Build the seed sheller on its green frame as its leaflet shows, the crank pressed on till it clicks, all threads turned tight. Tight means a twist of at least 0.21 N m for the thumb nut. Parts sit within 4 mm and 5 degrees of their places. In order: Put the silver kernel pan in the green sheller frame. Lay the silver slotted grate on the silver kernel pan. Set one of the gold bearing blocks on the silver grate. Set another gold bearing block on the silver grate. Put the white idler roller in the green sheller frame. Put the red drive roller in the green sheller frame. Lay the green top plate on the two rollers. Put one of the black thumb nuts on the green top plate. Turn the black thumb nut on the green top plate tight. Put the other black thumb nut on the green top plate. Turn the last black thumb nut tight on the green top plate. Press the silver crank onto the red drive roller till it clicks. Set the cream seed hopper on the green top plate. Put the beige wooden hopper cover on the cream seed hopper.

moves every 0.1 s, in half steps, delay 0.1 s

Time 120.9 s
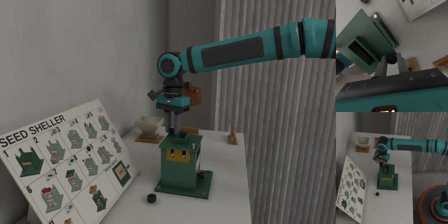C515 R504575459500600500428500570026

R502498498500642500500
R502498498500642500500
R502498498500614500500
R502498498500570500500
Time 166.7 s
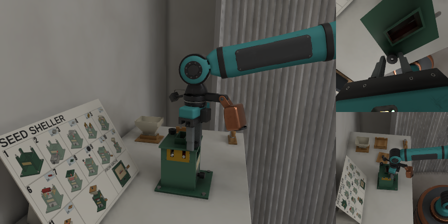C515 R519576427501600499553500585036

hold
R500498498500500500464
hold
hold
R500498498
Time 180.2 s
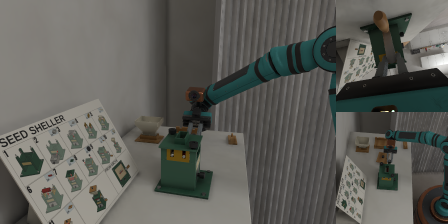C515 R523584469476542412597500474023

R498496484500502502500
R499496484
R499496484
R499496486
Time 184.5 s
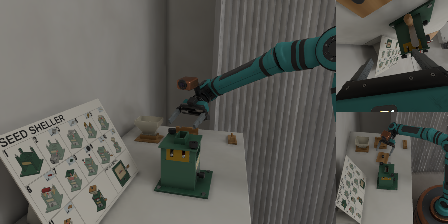C515 R512577492442546433574496433110

R431484616507584493500
R433486616507584491500
R435488616507584491500
R437488617509584491500
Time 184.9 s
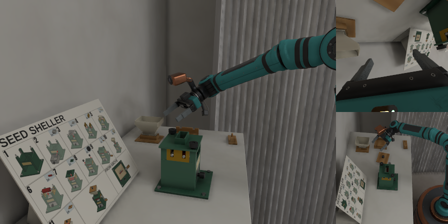C515 R501575511422552466537495407110

R437490617509582491500
R437492615509574493500
R440496609507564495500
R450502588506544497500
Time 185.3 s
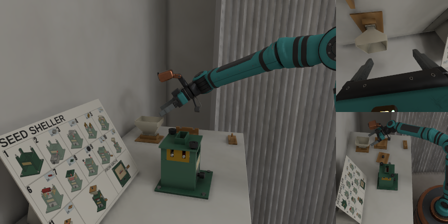C515 R490574530418558504493497400110

R462506561504526498500
hold
R491502511
hold
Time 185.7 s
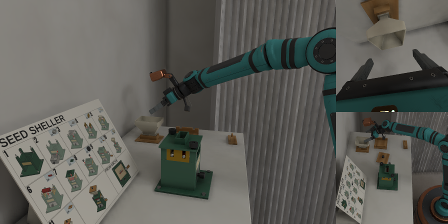C515 R483575542422559520474499403110

R500496500
hold
hold
hold
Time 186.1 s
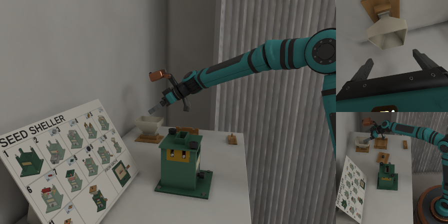C515 R483575543422559521474500403110

R496510500
R492524501
R482544502
R476556504
R474560504
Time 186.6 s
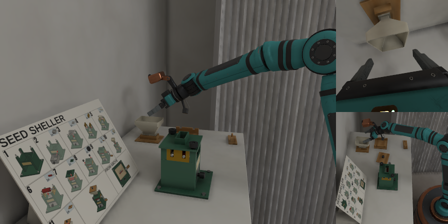C515 R481579543422559521474500403110

R478558504
R482548502
R488534501
hold
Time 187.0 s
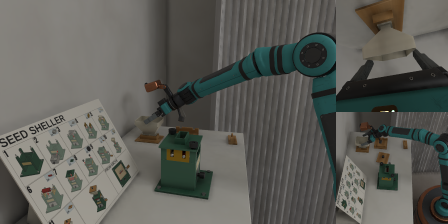C515 R477589544422559521474500403110

R498506498
hold
R500498498500500500460
R502496498500500500460
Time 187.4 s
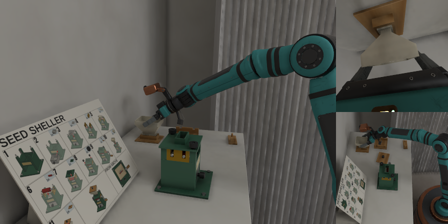C515 R476591544422559521474500403110

R502496498500500500460
R502496498500500500490
R502496498500500500490
R502496498500500500490
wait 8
R502480498
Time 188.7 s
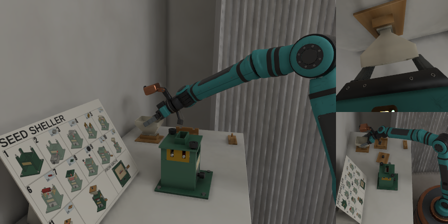C515 R476591544422559521474500404095

R502464496
R501436488500496500500
R498418474500490500500
R492402439502474500500
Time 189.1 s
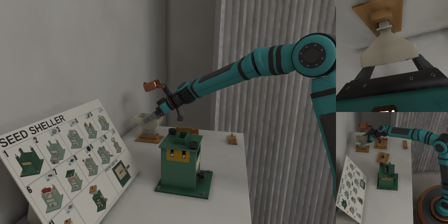C515 R476586544422559520475500403095

R487394400502458502500
R486398366500442502500
R492404349500432500500
R507412338498426500500
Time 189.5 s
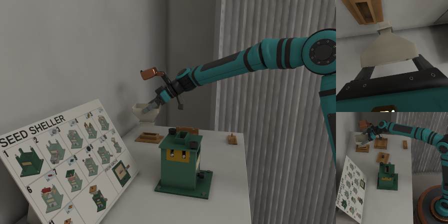C515 R474570528419559503497501400095

R524422333498422500500
R542426331498422500500
R558432335498422500500
R571438338498422500500
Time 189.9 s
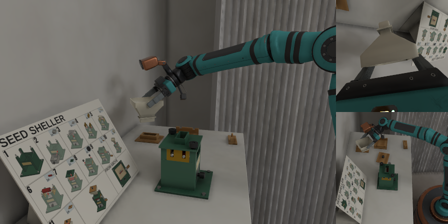C515 R477558502425559470538501408095

R581444339498422500500
R589448342498422500500
R593452344498422500500
R599456347498422500500
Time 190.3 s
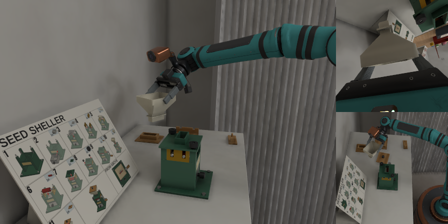C515 R489549476445559442573501432095

R599464349498424500500
R594480356498436498500
R584498371498452498500
R563516405498470498500
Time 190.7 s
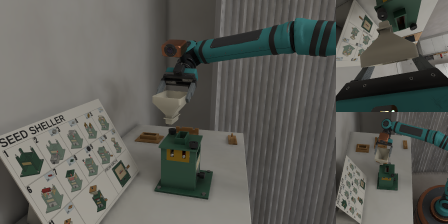C515 R504544452471559425594501465095

R540526441
R519524474
hold
hold
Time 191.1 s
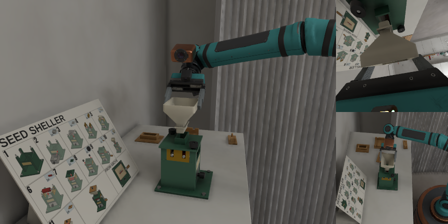C515 R511548442479559422597500474095

hold
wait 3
R502504498
R502510498
R502516498
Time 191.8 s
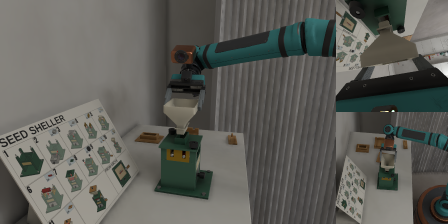C515 R511549442479559422597500474095

R502518496
R502520496
R502522496
R502522498
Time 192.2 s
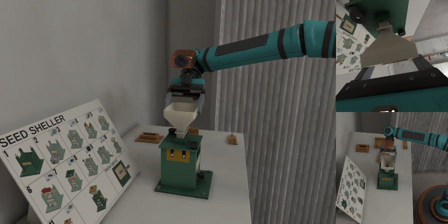C515 R511552442479559422597500474095

R502520498
R502512498
R502506498
hold
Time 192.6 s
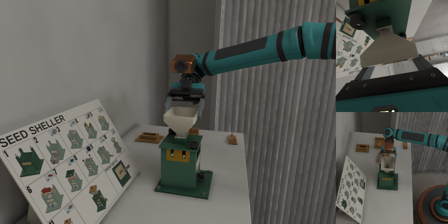C515 R511556442479559422597500474095

hold
R502498498500502500512
hold
hold
hold
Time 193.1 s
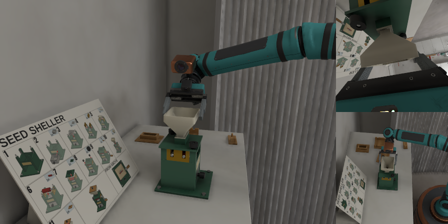C515 R511556442479559422596500473107

R502496500
R504486504
R505470511
R508446521500502502500
R509428533500508502460
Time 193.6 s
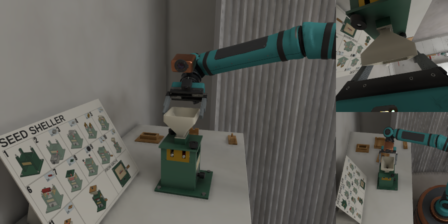C515 R511554443479559422596500473107

R517420554500526502460
R523426578498546502460
R536454608498564504463
R544488631497574506500
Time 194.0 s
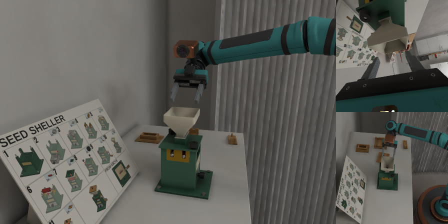C515 R513543450469558425593500463066

R549520645497580506500
R552540652497582506500
R549560647497582506500
R543578641497582506500
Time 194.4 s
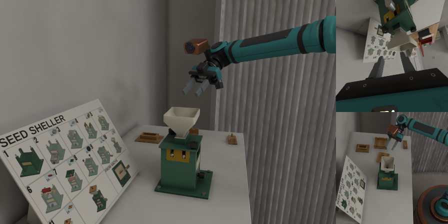C515 R520543473440555443569501428045

R530604625497584506500
R522624609499584506500
R510640587500584504500
R504650569500580504500
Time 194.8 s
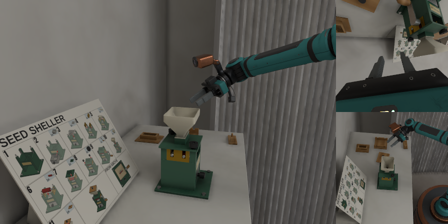C515 R525558494418552474530501405045

R498650548500568502500
R495640532500554502500
R495610516500534500500
R495578506
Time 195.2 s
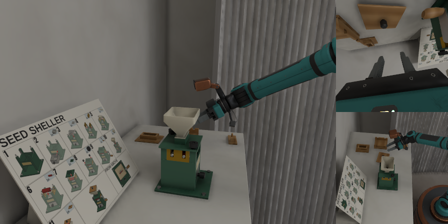C515 R525581504413550507492500400045

R498544500
hold
hold
hold
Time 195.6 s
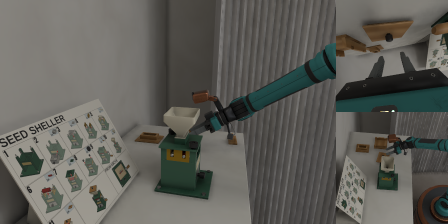C515 R524592505414550514484500401045

hold
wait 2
R496510500
R488524501
R478544502
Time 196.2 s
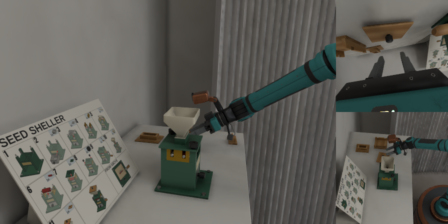C515 R524593505414550514484500401045

R472556503
R472560503
R474556504
R480544502
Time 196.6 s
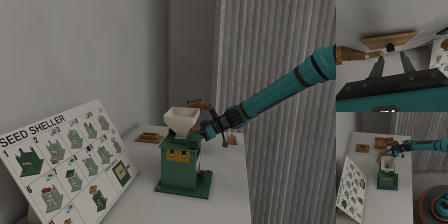C515 R519602506414550514484500401045

R484532501
R492518499
hold
hold
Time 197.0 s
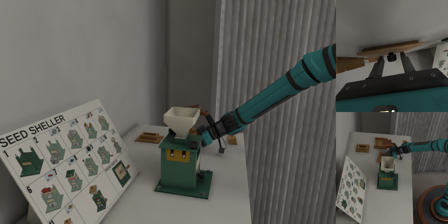C515 R516608506414550514484500401045

R502498498500500500460
R502498498500500500460
R500498498500500500463
hold
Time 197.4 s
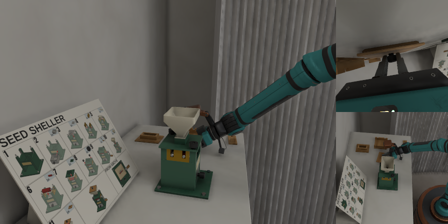C515 R516608506414550514484500401023

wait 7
R502484500
R502466500
R502430498
R502398498
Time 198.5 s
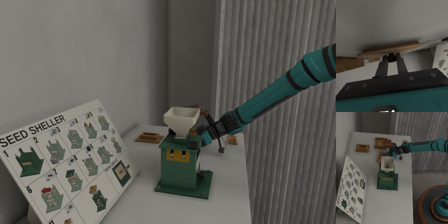C515 R516606506415550514484500401023

R500366496502496502500
R502350496502494500500
R500338496502492502500
R501336492500494500500
